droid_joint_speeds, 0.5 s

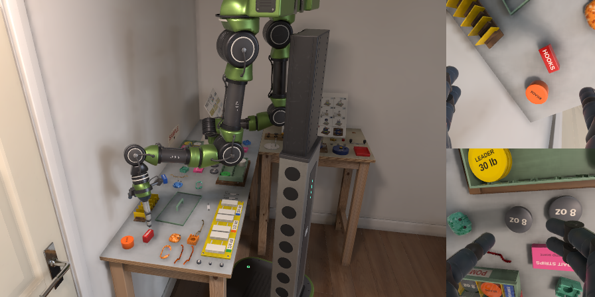R joints -28 -10 96 -50 -97 -80, 387 -183 84, 5 -19 -98, -26 94 -20, 56, tips 0 -37 146, 12 35 147, -12 36 147. L joints 42 -1 102 -20 -107 -75, 370 467 143, 30 -16 -94, -82 45 -34, 126, tips 0 75 145, 12 -74 147, -12 -74 147. Torso joints 832. Base. Camera -384 1289 893, 40 -81 -42, -90 -44 -1

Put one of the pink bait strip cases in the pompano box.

[0.08, 0.31, -0.30, 0.28, 0.10, -0.05, 0.56, 0.000, 0.000, 0.000, 0.000, 0.000, 0.000, 0.000, 0.000, 0.000, 0.00, 0.00, 0.00, 0.00, 0.00, 0.00, 0.00, 0.000, 0.000, 0.000, 0.000, 0.000, 0.000, 0.000, 0.000, 0.000, 0.000, 0.000, 0.000, 0.000]
